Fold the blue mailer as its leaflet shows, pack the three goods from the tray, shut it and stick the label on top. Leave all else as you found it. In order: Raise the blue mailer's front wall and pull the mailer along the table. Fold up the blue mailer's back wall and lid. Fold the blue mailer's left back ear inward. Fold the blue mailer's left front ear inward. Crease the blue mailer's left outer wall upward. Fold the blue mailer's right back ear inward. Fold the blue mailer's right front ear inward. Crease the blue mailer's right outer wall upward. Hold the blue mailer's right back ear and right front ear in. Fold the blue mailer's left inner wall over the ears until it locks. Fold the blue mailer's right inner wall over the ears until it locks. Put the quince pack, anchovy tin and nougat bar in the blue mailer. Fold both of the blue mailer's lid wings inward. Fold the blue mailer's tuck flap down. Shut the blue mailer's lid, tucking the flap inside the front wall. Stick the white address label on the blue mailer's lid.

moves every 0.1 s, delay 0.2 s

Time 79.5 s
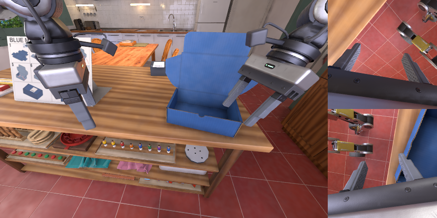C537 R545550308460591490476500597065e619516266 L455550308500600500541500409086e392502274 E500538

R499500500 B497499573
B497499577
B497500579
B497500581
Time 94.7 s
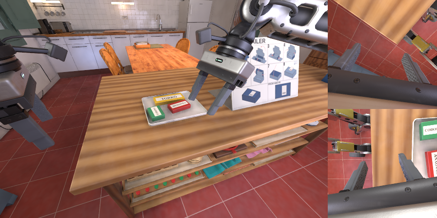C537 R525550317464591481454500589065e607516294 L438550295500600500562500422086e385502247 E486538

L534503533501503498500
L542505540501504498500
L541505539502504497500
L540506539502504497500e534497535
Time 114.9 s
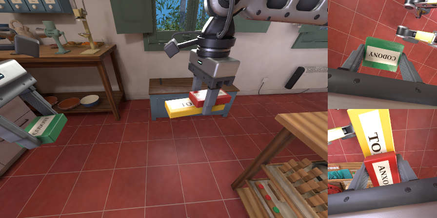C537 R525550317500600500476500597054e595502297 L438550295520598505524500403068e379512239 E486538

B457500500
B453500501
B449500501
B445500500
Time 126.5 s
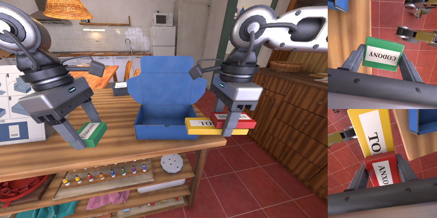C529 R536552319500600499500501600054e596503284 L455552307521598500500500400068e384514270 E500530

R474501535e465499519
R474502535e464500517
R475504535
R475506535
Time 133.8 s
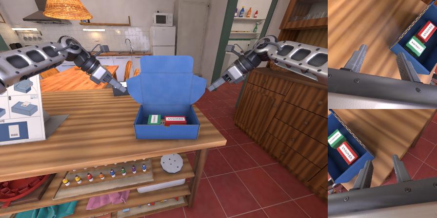C529 R554548380443574536553500585041e599522291 L454548380557574535552499415063e404523293 E500530

L500500500500499500496
hold
L500500500500500501496
hold
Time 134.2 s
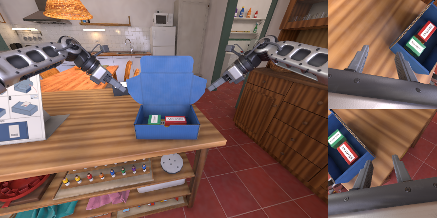C529 R554548380443574536553500585041e599522291 L454548380557574535553499415055e403523293 E500530

L500500500500500500496
L500500500
L500500500500500500496
hold
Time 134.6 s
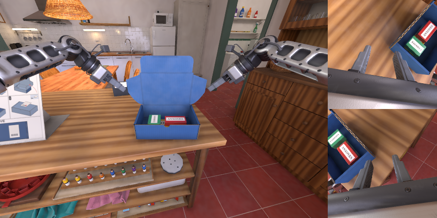C529 R554548380443574536553500585041e599522291 L453548380557574535553500415047e404523293 E500530

R493501500 L506500500
R482502499 L518502499e503496500
R474503497 L527503498
R472502497 L529503497
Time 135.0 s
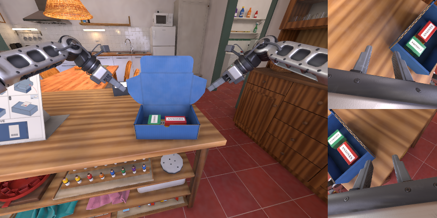C529 R551548380443574536553500585041e598521292 L455548380557574535553500415043e404522293 E500530

R478502496500503500500 L522502496500497500497
R489501494500509500500 L510501493500492500500
R497500491500512500482 L503499491501488499482
R498499491500513500500e511488487 L502499491501487499500
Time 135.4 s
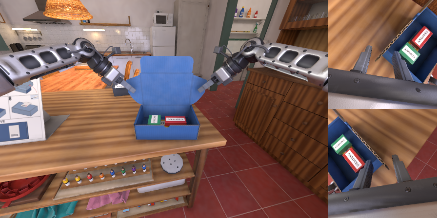C529 R541549378445574537556500583041e599520291 L466549379555575537556500417040e405521293 E500530

R497500492500513500500 L504500492500487500500
R495500492500512500497 L504500492500488500497
R495499492500513500490 L505499492499487500490
R495500494499514500500 L505499494499486500500
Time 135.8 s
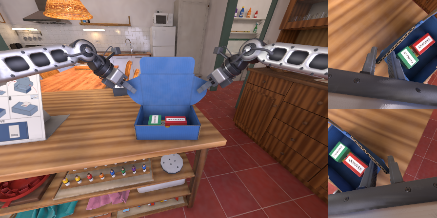C529 R541549375453574548571500570021e602516286 L466549375547574548571500430021e400517289 E500530

R497500495499515500500 L503500496499485501500
R496500495498515499500 L504500495499484501500
R496500495498516499500 L504500495498484501500e509483498
R496500496499516499500 L504500495498485500500e510483499
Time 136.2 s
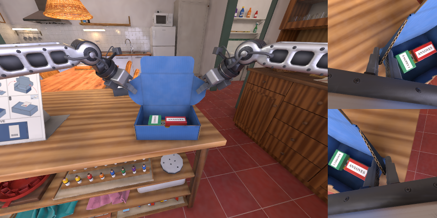C529 R539549372465575556585500553014e602510284 L468549372535575556584500446014e402511287 E500530

R495500495498515499500 L504500495498485501500
R495501495498516500500 L504500495498484501500
R495501495498516500500 L505501495498483500500
R495501495497516499500 L505501495498483500500
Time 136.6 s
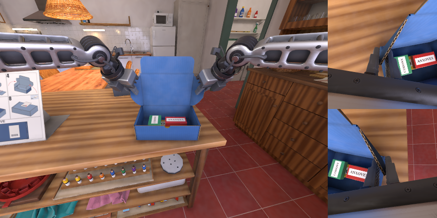C529 R537550370479577561595500532014e597504284 L470550370521577560594500467013e407505287 E500530

R495500496497516499500 L505500496498485501500
R494499497498514500500e481487503 L505500497497486501500
R494499497498513500500 L506500497497487500500
R494500497497513500500 L506500497498487500500
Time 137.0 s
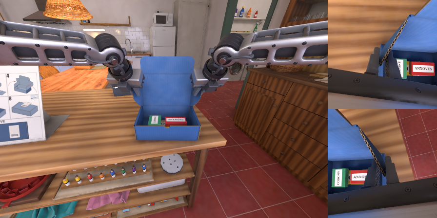C529 R535550368494579561600500509014e590499286 L471550368506579561600500490013e414501289 E500530

R493499496497510500500 L507499497498490500500
R490497496498505500500 L510497496497496500500
R490497496498501500500 L510496496
L505498497
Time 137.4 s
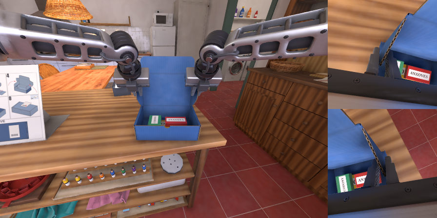C529 R533549367504581558600500493013e583496287 L474550367496581558600500507013e420498291 E500530

L502499499500500500500
hold
R500499500500500500487 L500500500500500500487
hold
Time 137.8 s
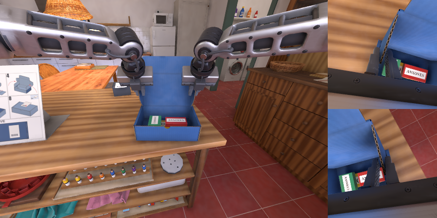C529 R531549366504582557600500493013e582496288 L476549366496582557600500507013e421498291 E500530

R499500500
hold
hold
hold
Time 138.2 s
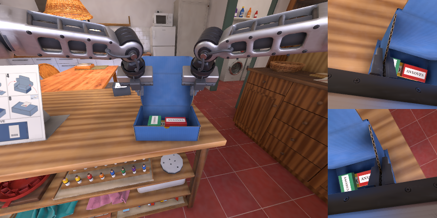C529 R531549366504582557600500492002e582496288 L476549366496582557600500507002e421498291 E500530

R499502497505500500500 L500503498504500500500
R499506493512500500500 L500506493512500500500
R500509489516499500500 L500509489516500500500
R500511488517499499500 L500511489516500501500e495494493
R500512490516500500500e510507500 L500512490516500501500e498496496
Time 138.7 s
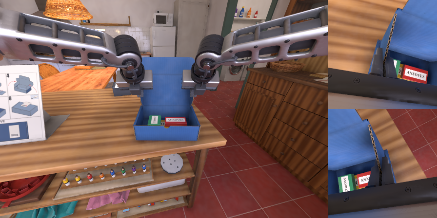C529 R531551364504572569600501492002e585494285 L476551364496572569600499507002e418497289 E500530

R500513491515500500500e510514505 L500512491515500501500e500501501
R500513491515500500500 L500513492515500501500e502505505
R500514492515500500500 L500514492514500501500e504508508
R500515493514500500500 L500514493514500501500e506511510
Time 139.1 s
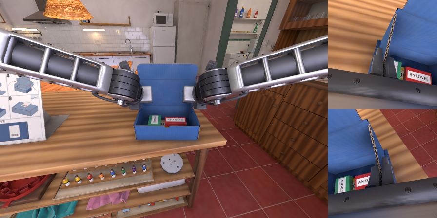C529 R531555360505551586600503493002e589498286 L476555360496551586600497506002e417497289 E500530

R500515494514500500500 L500514494514500501500e508514512
R499512495510500500500 L500511495510500500500e508512510
R499508498504500500500 L501507498504500500500
hold
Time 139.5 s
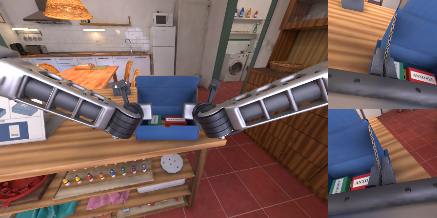C529 R531560357505530595600505494002e587504291 L476560357497530595600495505002e420502293 E500530

hold
L501502500498500501514
hold
hold
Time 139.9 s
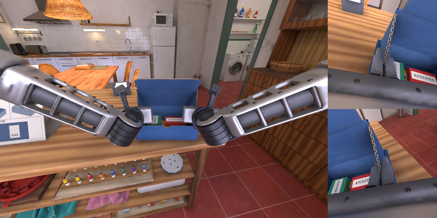C529 R531560357505529596600505493002e587504291 L476561357497530595600495505016e420503294 E500530

L499500501499500500500
hold
hold
L500500498499500500500
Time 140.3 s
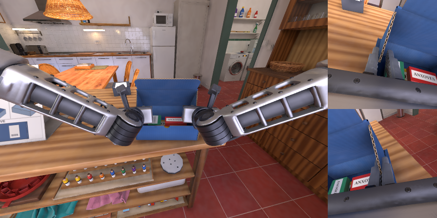C529 R531560357505529596600505493002e587504291 L476561357496531595600496505016e420503294 E500530

L500499486497500500500
L500498473494500500500
L499497469491500500500e494487489
L496498473490501501500e491486486
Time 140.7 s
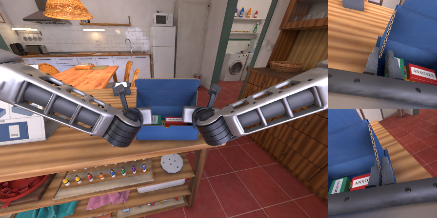C529 R530560357504529596600505494002e587504291 L476560351497535594600496505016e419501292 E500530

L487495484493505505500
L479493493496511509500e463499476
L478489498497514511500e456506473
L481485500498514511500e458509472
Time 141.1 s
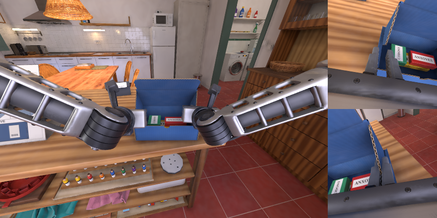C529 R530560357504529596600505494002e587504291 L471558343501545589600503497016e409497284 E500530

L485481501498514511500e465509473
L489479502498514512500e470509475
L492477505498515512500e478507478
L495476507498515511500e484505482
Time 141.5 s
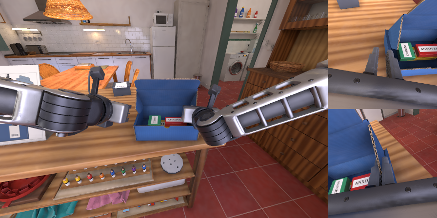C529 R530560357504529596600505494002e587504291 L464550343512549587595519476016e393501272 E500530

L498475508498514511500e491502488
L500475509498514511500
L503476511498515511500
L506476512498515511500
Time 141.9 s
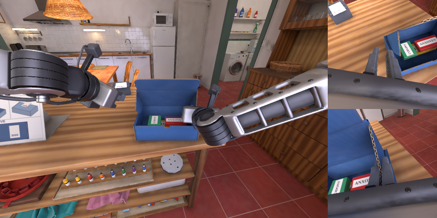C529 R530560357504529596600505494002e587504291 L463539346522554581583533455016e389502266 E500530

L509477513498515512500
L511478513499515512500
L513481513498514511500
L515483514498514511540
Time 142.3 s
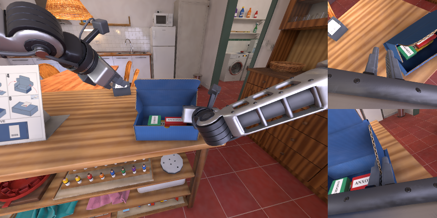C529 R530560357504529596600505494002e587504291 L467529351530561574565544438016e393497268 E500530

L517485514498515511500
L518488513498515511500
L520490512499514511500
L522491511499514512500
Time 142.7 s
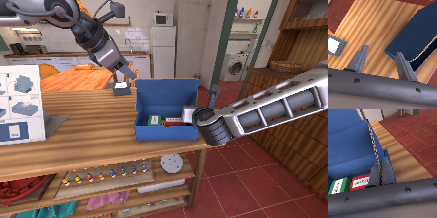C529 R530560357504529596600505494002e587504291 L474522357534568564542550424056e401495275 E500530

L522494509498515511500
L522496508498515511500
L523498507499514511500e529496514
L526501504499513510500
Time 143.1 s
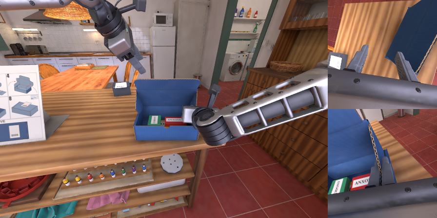C529 R530560357504529596600505494002e587504291 L484519361535576555515553417056e413493283 E500530

L534506499499508506500
L540510493
L528513484
L509515477
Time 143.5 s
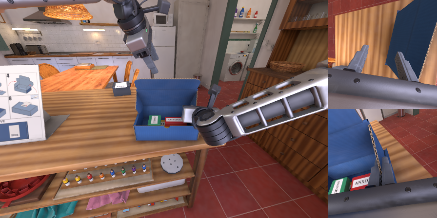C529 R530560357504529596600505494002e587504291 L498521361534580549499553415056e425492288 E500530

L499519477
L499523481
L500528488e492501497
L500534495e497503501
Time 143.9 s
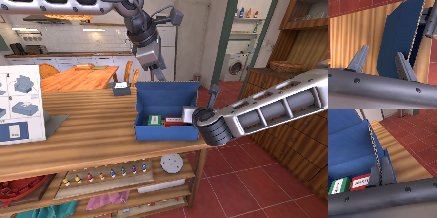C529 R530560357504528596600505494002e587505292 L500528352535579550500554416055e421491286 E500530

L500535506
L500531513
L500520511
L500514507
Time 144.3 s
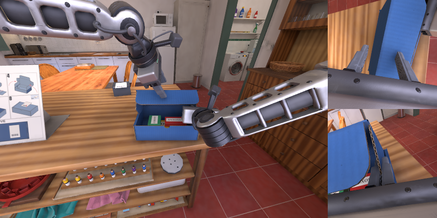C529 R531560357505528596600504494002e587505292 L501539352535579550500553415056e420493287 E500530

L500500500
L501487494
L501484493
hold
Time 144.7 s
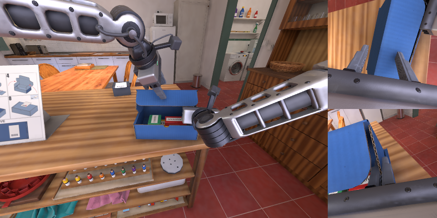C529 R531560357505529596600504494002e587504291 L501537351534580549500552415056e420492286 E500530

hold
hold
hold
hold
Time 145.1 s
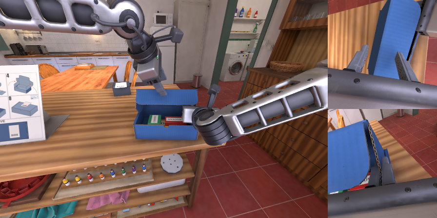C529 R531560357505529595600504494002e587504291 L501535350534580550500553415056e420492286 E500530

L499500501
L499500502
hold
hold
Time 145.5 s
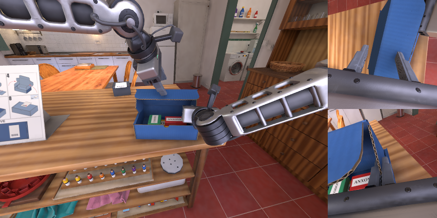C529 R531560357505529595600504493002e586504291 L500535350535580549500553415056e420492286 E500530

hold
R500502500498499500514
hold
hold
R500500500
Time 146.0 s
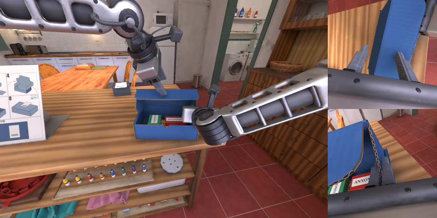C529 R531560357505530595600503494016e587504291 L500535350535580549500553415056e420492286 E500530

hold
hold
R500499493499500500500
R500499479496500500500
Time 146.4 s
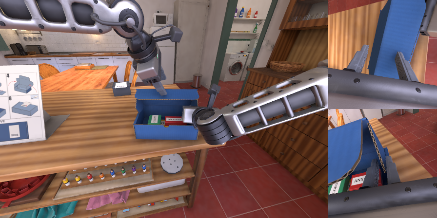C529 R531561357504531595600504494016e587504291 L500535350535580549500553415056e420492286 E500530

R500498470493500500500
R502498470490500500500e508487487
R514498479489500501500e522491480
R534497491491499503500e548510469
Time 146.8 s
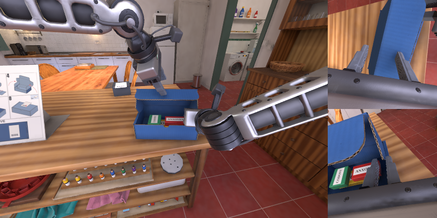C529 R531560346504540592600503494016e590501287 L500535350534580549500553415056e420492286 E500530

R547496503491498504500e563527460
R548495512488496506500e559537456
R541495519485495508500e541531463
R533496526484495508500
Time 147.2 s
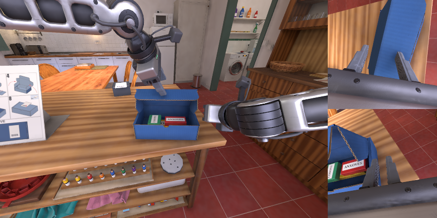C529 R548558345498554584600509496016e613510271 L500535350534580549500553415056e420492286 E500530

R521496533484495508500 L500503499
R510499537484495508500 L500507496500501500500
R498503540485495508500 L500511494
R486505542485495508500 L500512493
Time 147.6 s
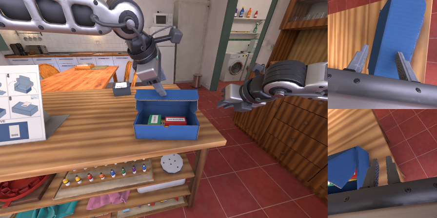C529 R558557359485572568598521500016e616513269 L500536350535580549499553415056e419492286 E500530

R476507541485495508524 L500512493
R467509538485495508500 L500512493
R461511533486496507500 L500513494
R456513528487496507500 L500513494
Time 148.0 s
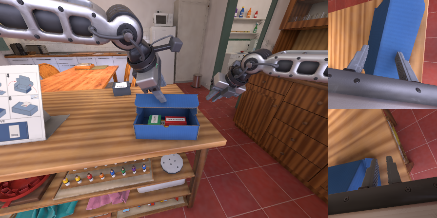C529 R549559377470582549594533501040e601514287 L500541346535580549499553415056e418492285 E500530

R454513523489496506500 L500513494
R453514519492498504500 L500513495
R452515515496499502500 L500510496e501498499
R451516510499500501500
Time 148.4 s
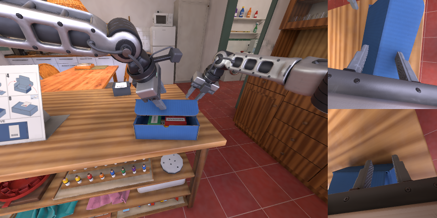C529 R529565387461586532591541500040e577521302 L500547344535580549499553415056e417493285 E500530

R455516505
R462516500
R475512497
R489505498
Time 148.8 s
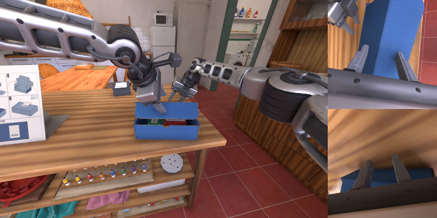C529 R509572389460586531591542499040e560526306 L500548343535580549499553415056e417492285 E500530

hold
hold
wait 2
R497501494500501500500
R495502490500502500500 L501502500
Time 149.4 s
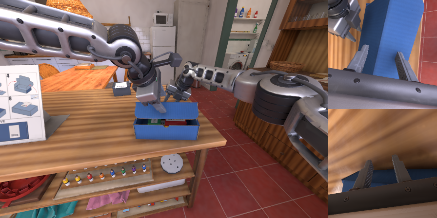C529 R506574389460586531591542499040e559527306 L500548343535580549499553415056e417492285 E500530

R496501492 L501507498501501500500
R499501497 L501512497
L500514502500501500500
L500513509
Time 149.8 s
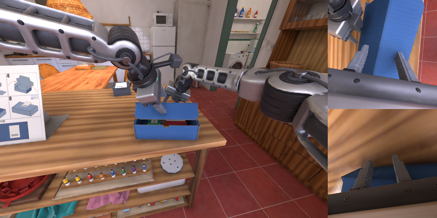C529 R505574386461586532591542498040e563525306 L500550343535580549498553415056e417493285 E500530

L500512513
L501510516
L501507518
L500506518
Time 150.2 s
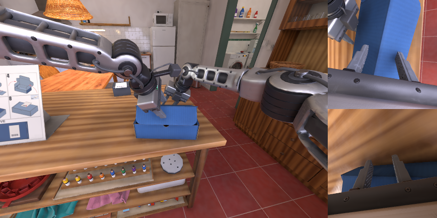C529 R505574386461586532591542498040e563525306 L500555346535580548498552415057e418496288 E500530

L500509511
L500514503
L500516499
L500516498501500500503
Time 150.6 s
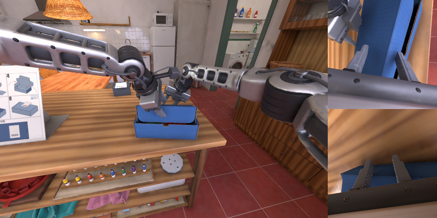C529 R505574386461586532591542498040e563525306 L500558350535580548498552415057e419498290 E500530

L500510500
L500504500499500500500
L500499496493500500500
L500498490485499500507
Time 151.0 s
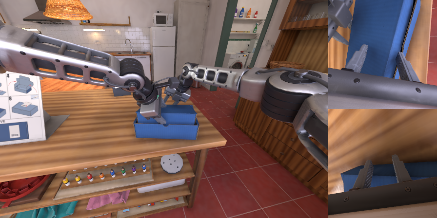C529 R505574386461586532591542498040e563525306 L500563349535580548497552415060e419499291 E500530

L500498488483499500500
L500502488483500500505
L500508489486501500500e503507505
L500515489490501500500
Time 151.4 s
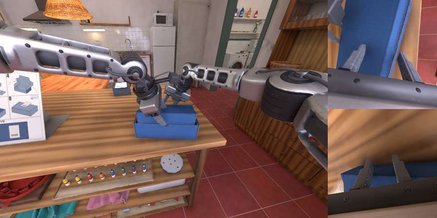C529 R505574386461586532591542498040e563525306 L500563345535589531498534406071e419502293 E500530

L500519491494500500500
L500520494
L500513497
L500505499
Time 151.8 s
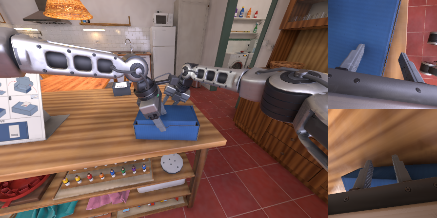C529 R505574386461586532591542498040e563525306 L500569341535592519498521402072e420505295 E500530

L500502499499500500500
hold
hold
R505479497 L496480503
R510458494 L492459506500500501500
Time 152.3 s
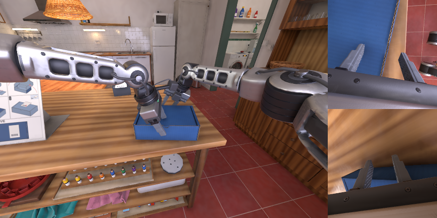C529 R505574386461586532591542498040e563525306 L500571341535592519498521402072e420505295 E500530

R515454489501497500500e515472492 L488453511504499501500
R518466487501493499500e519479491 L484463516507498502500
R518477488503488498500 L481473520511497504500
R514484489504484497500 L480479521515496505500
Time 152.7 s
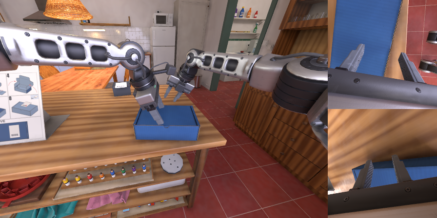C529 R510559382460586532591542501040e569515302 L496556344534591523498525403071e418500291 E500530

R514488489504483497500 L480484521517496506500
R514489489505483497500 L479486522517496506500
R516490489505483497500 L479489521517496506500
R516491489505482497500 L480492520518496505500e497489489
